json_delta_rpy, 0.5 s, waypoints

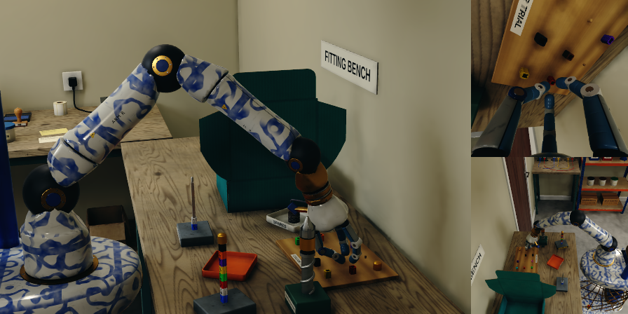R 653 -85 904, 38 4 -93, 92 7 38, 17, tips 0 -7 147, 18 10 147, -18 11 147. Base. Camera 179 -1391 1554, 18 94 -30, 98 -19 -3

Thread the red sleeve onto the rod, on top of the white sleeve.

{"arm": {"position": {"x": 10.2, "y": 0.7, "z": -26.3}, "rotation": {"roll": 0.0, "pitch": 0.0, "yaw": -0.5}, "thumb": {"thumb_x": 0.0, "thumb_y": -0.5, "thumb_z": -0.1}, "index": {"index_x": -0.7, "index_y": -0.3, "index_z": -0.2}, "middle": {"middle_x": 0.5, "middle_y": -0.4, "middle_z": 0.0}}}
